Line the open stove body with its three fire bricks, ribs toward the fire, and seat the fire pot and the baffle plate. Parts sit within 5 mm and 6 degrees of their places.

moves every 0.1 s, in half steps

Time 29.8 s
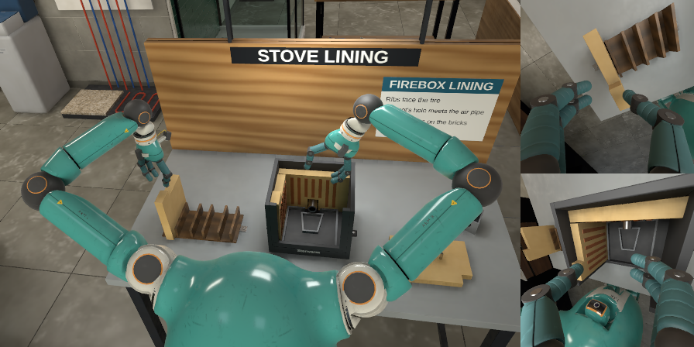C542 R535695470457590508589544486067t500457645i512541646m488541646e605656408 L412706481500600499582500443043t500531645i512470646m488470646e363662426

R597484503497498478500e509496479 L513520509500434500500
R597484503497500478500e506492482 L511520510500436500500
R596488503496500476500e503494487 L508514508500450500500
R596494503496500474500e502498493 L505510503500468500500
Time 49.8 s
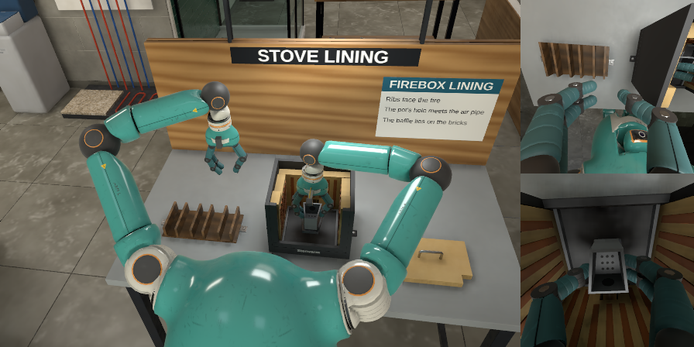C542 R525736468499600500401499515042t500471645i512528646m488531646e592671433 L466692473500600500599500484029t500523645i512477647m488478646e397645447

R500504508
R500506510
R500510508
R499514504
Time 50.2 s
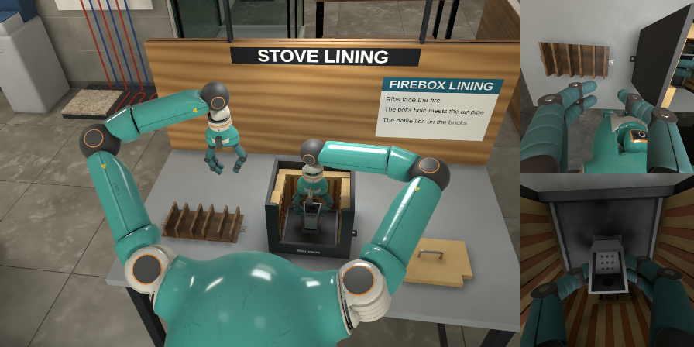C542 R525738470499600500401499515042t500471645i512528646m488531646e591672433 L466692473500600500599500484029t500523645i512477647m488478646e397645447

R500516500
R500514498
R500510498
R500506500
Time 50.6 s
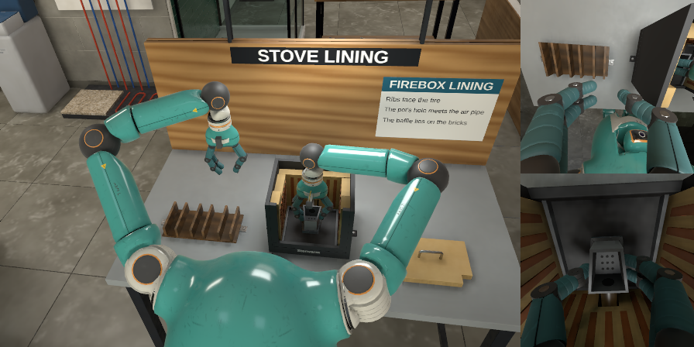C542 R525741470499600500401499515042t500471645i512528646m488531646e591674434 L466692473500600500599500484029t500523645i512477647m488478646e397645447

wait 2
R500502500t500514496i500490498m500487497
Rt500499500i500499500m500499500
R500500500t500499500i500501500m500501500
Rt500498500i500503500m500503500
Rt500497500i500504500m500504500
Rt500497500i500504500m500504500
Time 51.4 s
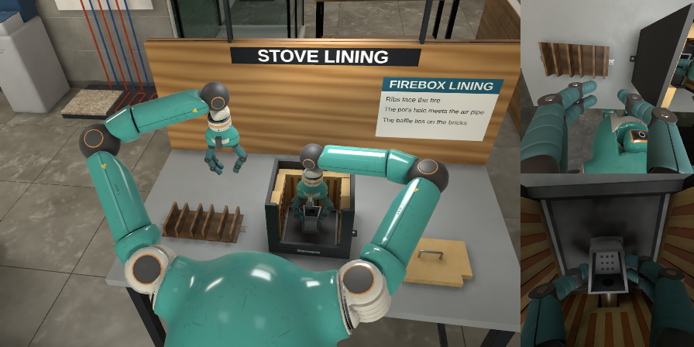C542 R525741470499600500401499515048t500467645i512531646m488534646e591674434 L466692473500600500599500484029t500523645i512477647m488478646e397645447

Rt500497500i500504500m500502500
Ri500503500
Rt500498500
Ri500502500
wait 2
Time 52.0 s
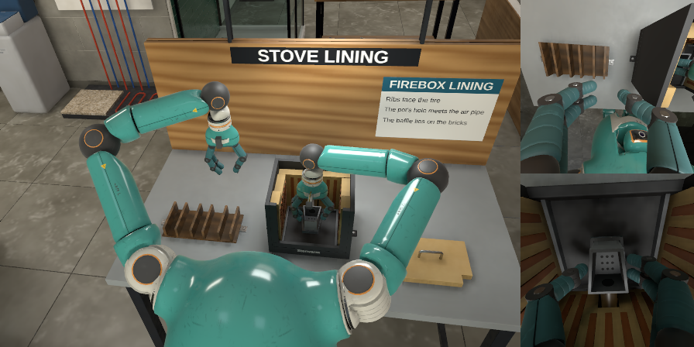C542 R525741470499600500401499515055t500464645i512535646m488536646e591674434 L466692473500600500599500484029t500523645i512477647m488478646e397645447

R500488500t500499501
R502472500
R505450497500502500500
R509432494500504500500t500504500i500496500m500496500
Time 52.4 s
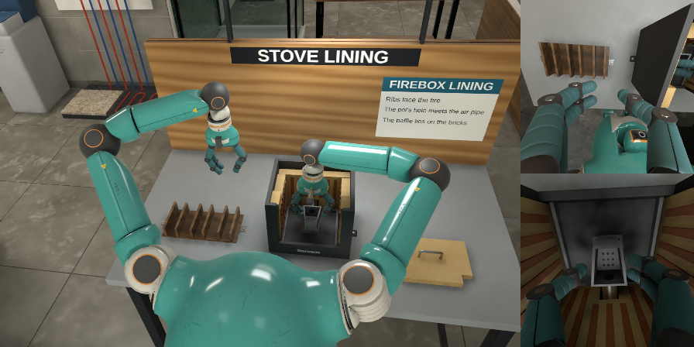C542 R526735470499600500401499515056t500463646i512536646m488536646e592671433 L466692473500600500599500484029t500523645i512477647m488478646e397645447

R520416491500510498500t500512500i500488500m500488500e510458475
R530410487500514498500t500512500e514456466
R535406483500514500500t500512500i500489500m500488500e517456461
R538410480498516500500t500507498i500496499m500495499
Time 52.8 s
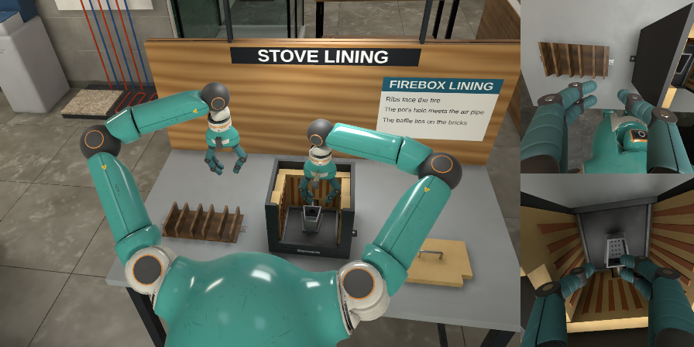C542 R532717467500600500403500524032t500475646i512524646m488524646e595663426 L466693473500600499599500484029t500523645i512477647m488478646e397646448

R543404481500520500500t500503500i500498500m500498500
R550424477500526498500t500505498i500497499m500496499
R560436477500534498500t500513496i500490498m500490498
R570450475500542500500t500501500i500500501m500499500
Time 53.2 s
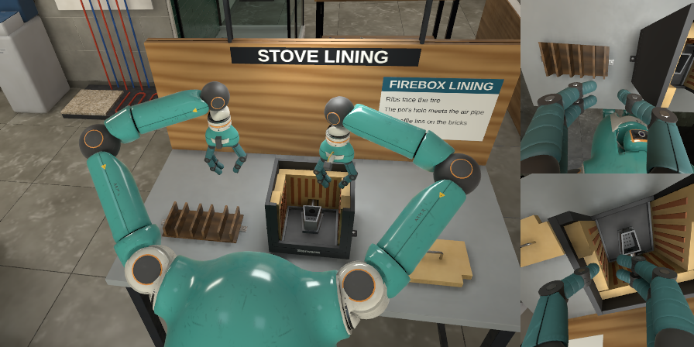C542 R542699462500600500409500542019t500483643i512520645m488519645e600657417 L466692473500600500599500484029t500523645i512477647m488478646e397645447

R582468472500548500500t500506499i500495499m500495499e540494437
R587486468500552498500t500493503i500503502m500504502
R587506468500554498500i500502501
R585524469498550499500
